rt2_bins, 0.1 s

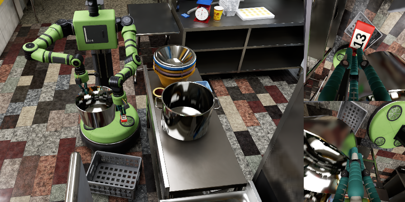R 422 -89 886, 10 6 -99, -72 -68 -11, 8. L 616 141 861, 5 10 -99, 79 -61 -2, 12. Camera 1793 166 1999, -74 10 -67, 12 99 1

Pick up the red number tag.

0 128 128 120 128 128 128 255 128 128 120 128 128 128 255
